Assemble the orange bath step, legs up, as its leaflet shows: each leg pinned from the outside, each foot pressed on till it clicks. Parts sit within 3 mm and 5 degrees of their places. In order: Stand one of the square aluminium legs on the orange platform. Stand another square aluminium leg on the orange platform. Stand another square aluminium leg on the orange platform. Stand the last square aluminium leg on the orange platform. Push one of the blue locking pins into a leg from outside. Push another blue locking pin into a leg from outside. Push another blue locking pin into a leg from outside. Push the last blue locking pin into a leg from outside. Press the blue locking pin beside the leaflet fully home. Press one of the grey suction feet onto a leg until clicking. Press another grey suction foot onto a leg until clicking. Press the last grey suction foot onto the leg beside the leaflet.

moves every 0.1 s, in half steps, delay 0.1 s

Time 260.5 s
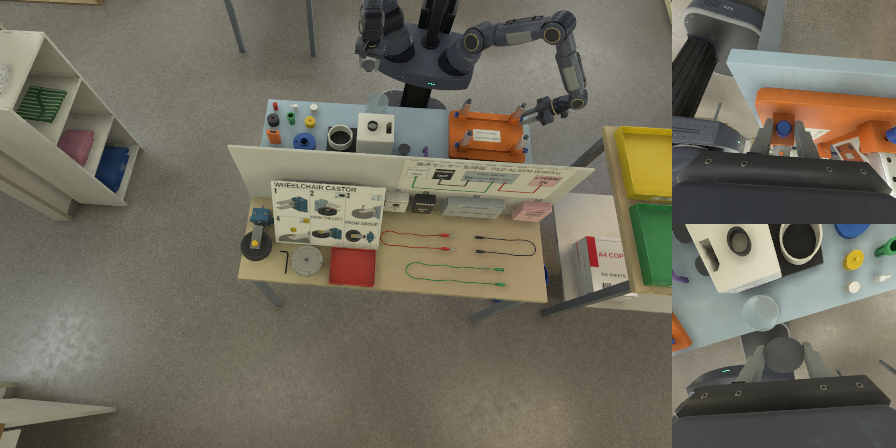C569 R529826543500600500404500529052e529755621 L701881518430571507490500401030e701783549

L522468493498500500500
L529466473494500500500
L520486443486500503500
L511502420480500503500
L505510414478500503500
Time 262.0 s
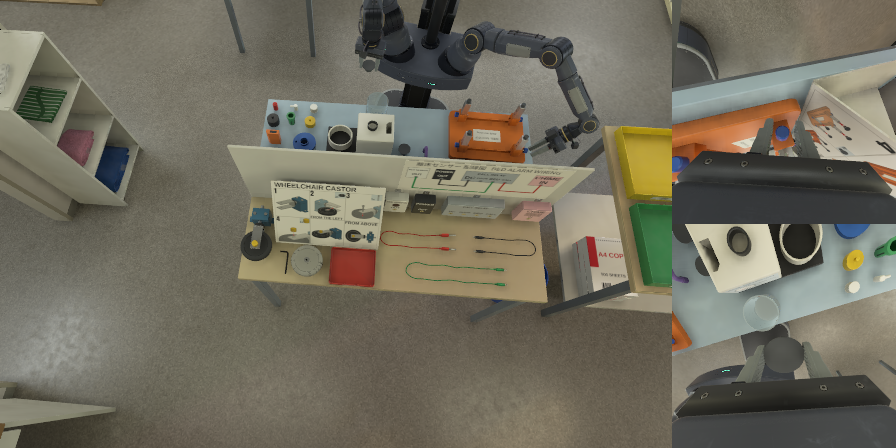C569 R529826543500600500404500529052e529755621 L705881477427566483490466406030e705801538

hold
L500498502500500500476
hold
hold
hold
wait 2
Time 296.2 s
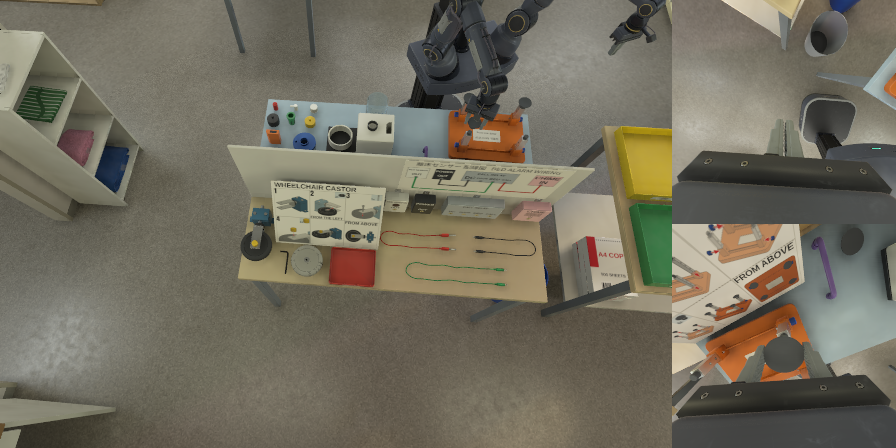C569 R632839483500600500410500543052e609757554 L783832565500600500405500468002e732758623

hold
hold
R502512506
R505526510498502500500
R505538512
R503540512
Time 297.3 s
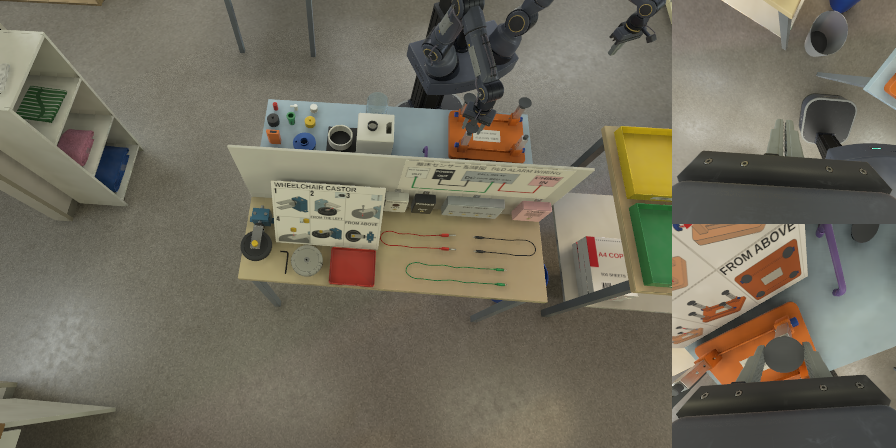C569 R633852485500600500410500544052e611758552 L783832565500600500405500468002e732758623

R498516502
R498516502
R498516502
R498516502
R498522502
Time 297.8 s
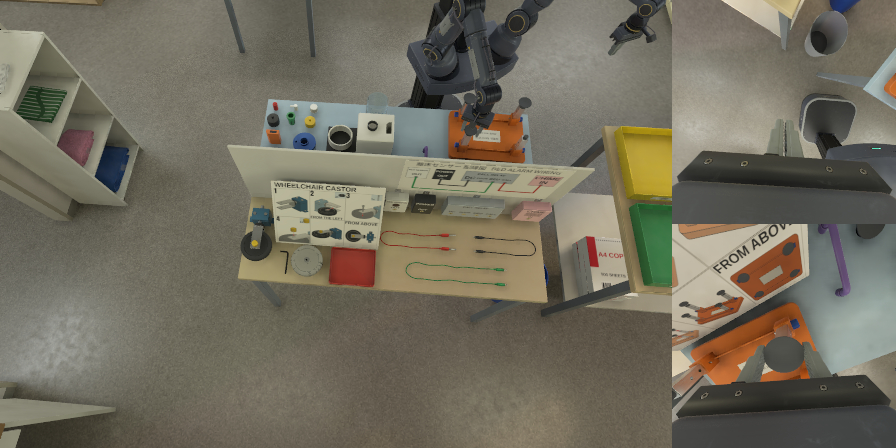C569 R633855485500600499410500544052e612759551 L783832565500600500405500468002e732758623

R498524502
R498526502
R498528502
R498526502
R498516502
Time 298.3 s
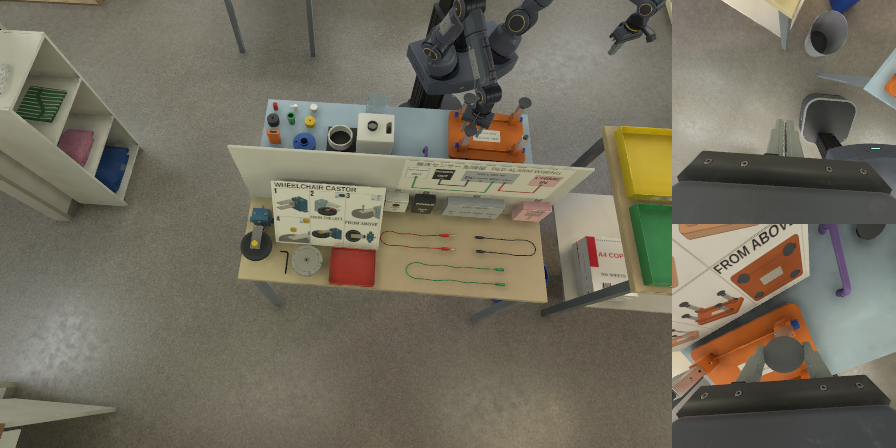C569 R633856485500600499410501544052e612759550 L783832566500600500405500468002e732758623

R498506504
R498498504
R498492504
hold
hold
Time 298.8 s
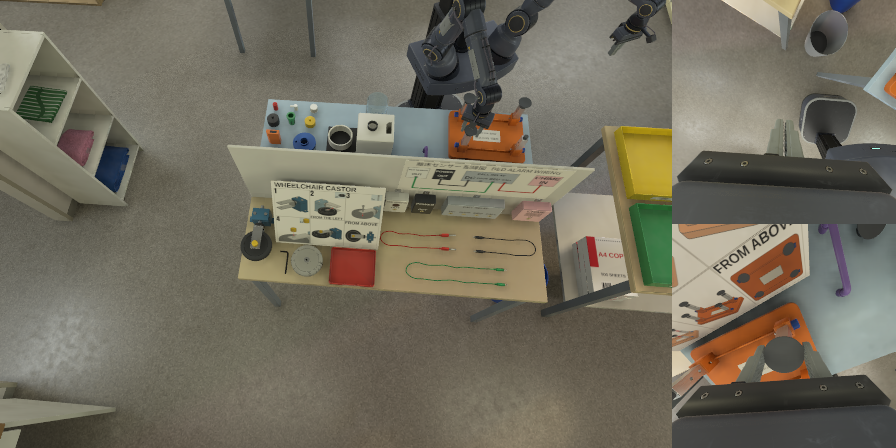C569 R633855485500600499410500544052e611759551 L783832565500600500405500468002e732758623

hold
hold
R498494502500500500520
hold
hold
hold
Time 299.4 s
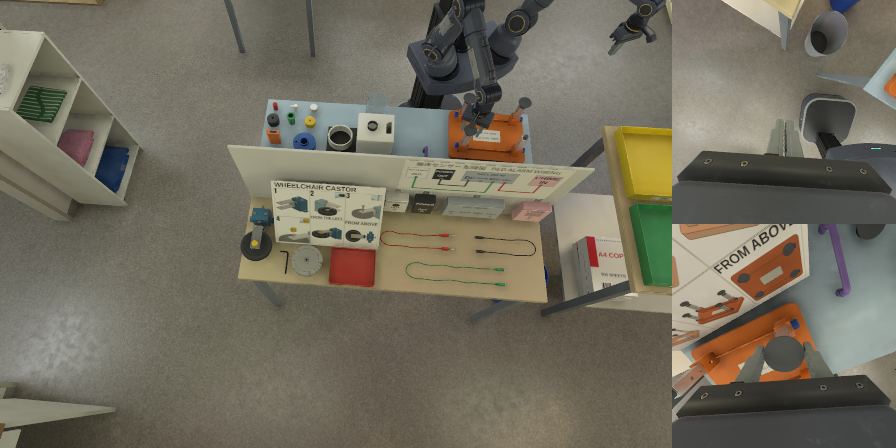C569 R633854485500600499410501544069e611759551 L783832565500600500405500468002e732758623

hold
hold
R498488502
R498462502
R478450501500498500500
R442460498500496500500
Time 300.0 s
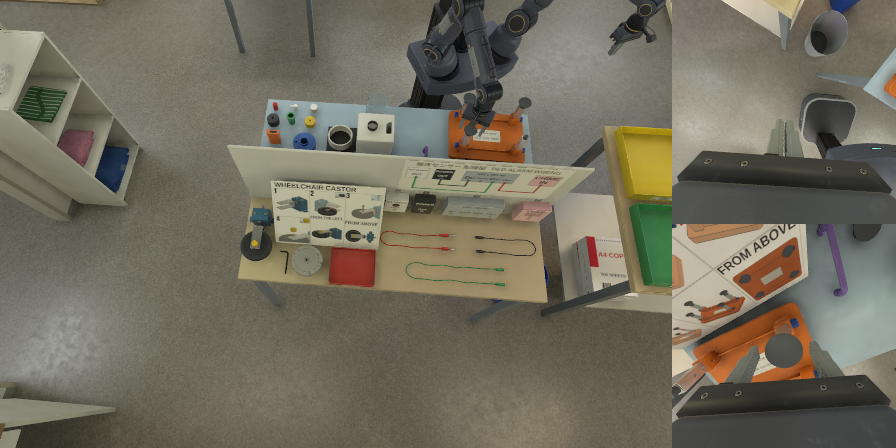C569 R632848485500600499410500543072e609758554 L783832565500600500405500468002e732758623

R410484495500494500500
R400504490500492500500
R403522482500490500500
R409536474500486500500
R414544469500484500500
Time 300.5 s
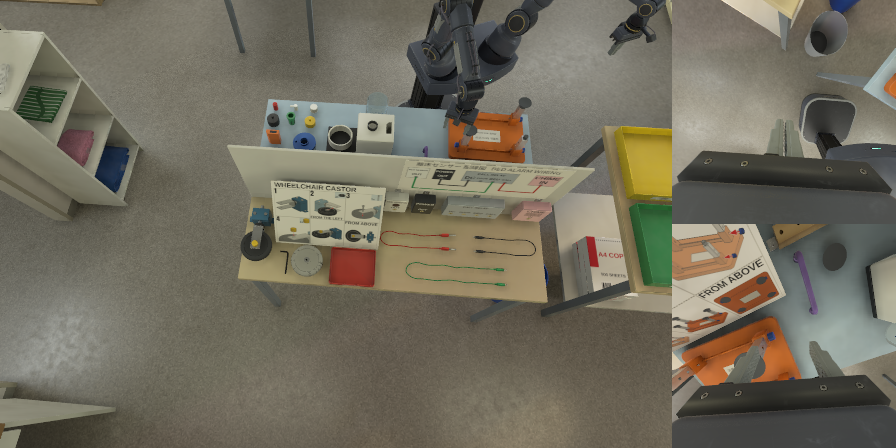C569 R608850481501600499407501536072e600758552 L783832565500600500405500468002e732758623

R416550467500482502500
R420550465500482502500
R418552463500482500500
R418552463500484500500
R420552465498484500500
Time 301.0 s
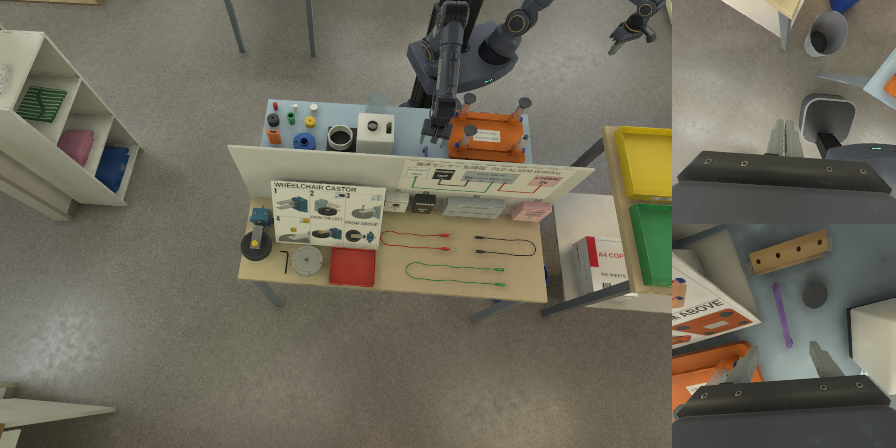C569 R587864471500600501402500521072e597766538 L783832565500600500405500468002e732758623

R424552467498484502500
R428554470498484502500
R445554477500488500500
R471550488500494500500
R488536495
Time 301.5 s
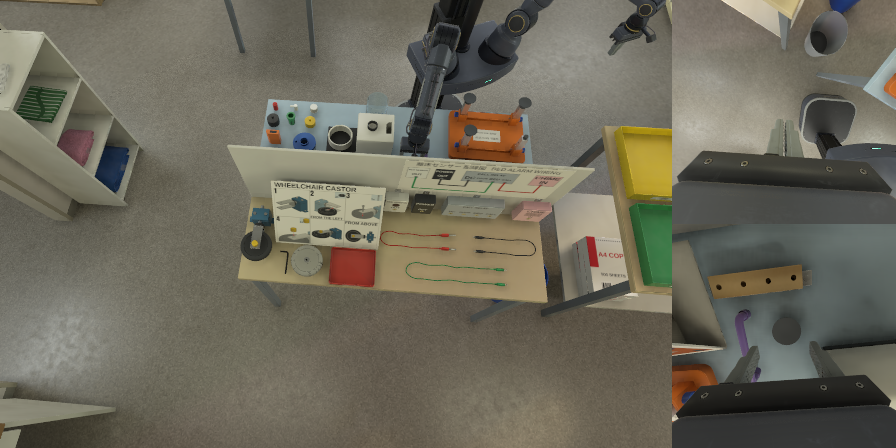C569 R572877464500600501400500509072e591777526 L783832565500600500405500468002e732758623

R500516500
R500502502498500500500
hold
hold
R502514500
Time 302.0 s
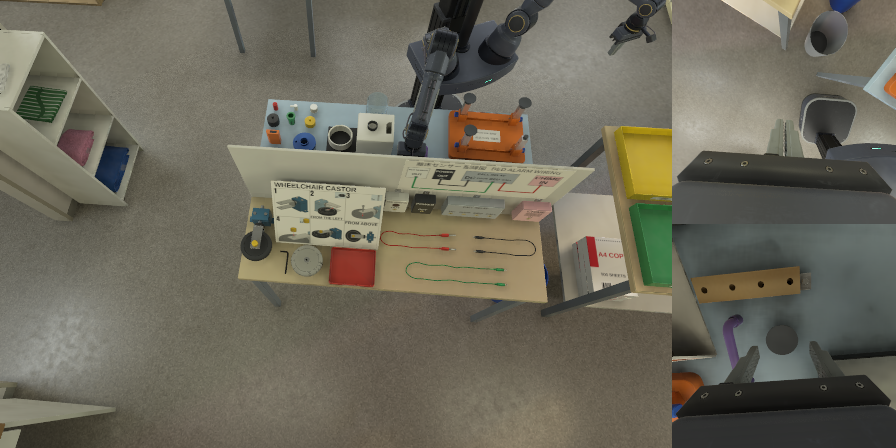C569 R571881464500600500400500509072e591778526 L783832565500600500405500468002e732758623

R504530496
R504538498e509520479
R500536500
R500534502
R500528502
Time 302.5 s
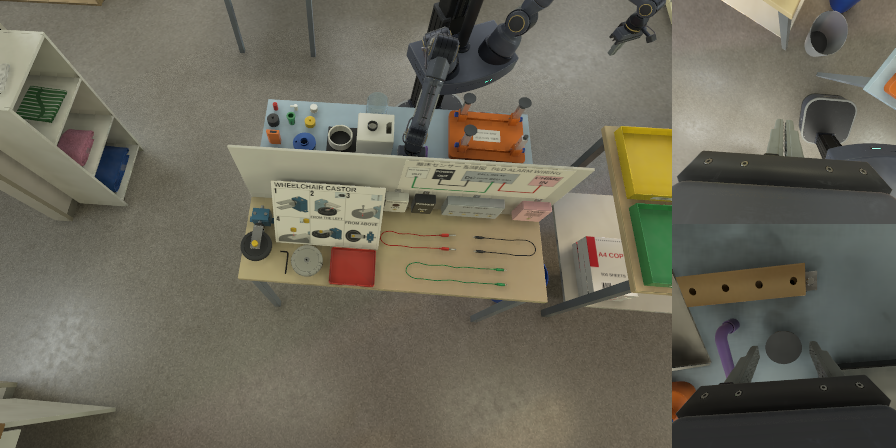C569 R572890463500600500400500509072e592782521 L783832565500600500405500468002e732758623

R500516500
hold
R500498502
hold
R500498502500500500460
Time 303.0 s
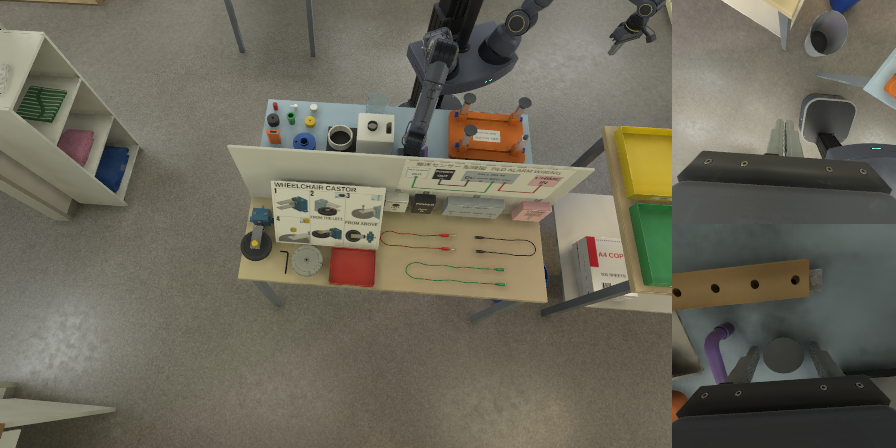C569 R572892463500600500400500509072e592783521 L783832565500600500405500468002e732758623

R500498502500500500460
R500500502500500500460
R500498502500500500460
R498498502500500500460
R498498500500500500490
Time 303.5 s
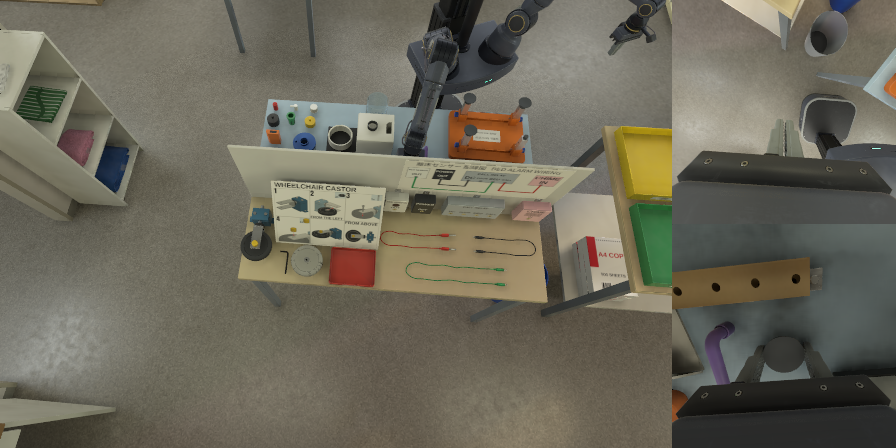C569 R572892463500600500400500509052e592783520 L783832565500600500405500468002e732758623

R500494500500500500490
R502470502500500500490
R504440506
R511414513
R523406521
